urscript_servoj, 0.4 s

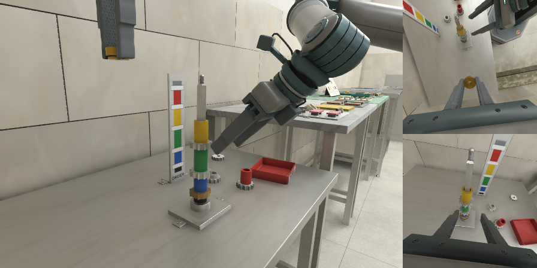R joints 106 -8 -106 106 -116 94 126, 584 124 180, 69 -14 -71, -19 -98 1, 66. L joints 130 34 -125 73 123 -90 106, 680 325 354, 0 0 -100, -97 23 0, 33. Torso joints 582. Base. Camera 385 588 318, 49 -84 -23, -86 -50 1
servoj([1.8520, -0.1381, -1.8563, 1.8487, -2.0302, 1.6430, 2.2075]) # right
rq_move(124) # right
servoj([2.2602, 0.5989, -2.1897, 1.2782, 2.1436, -1.5724, 1.8454]) # left
rq_move(190) # left
set_torso([0.582])
set_base([0.000, 0.000, 0.0000])

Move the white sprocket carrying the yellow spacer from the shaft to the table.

servoj([1.8291, -0.1209, -1.8730, 1.6786, -2.0698, 1.5478, 2.0522]) # right
servoj([2.2612, 0.5992, -2.1894, 1.2790, 2.1441, -1.5728, 1.8459]) # left
rq_move(253) # left
set_base([0.000, 0.000, 0.0002])
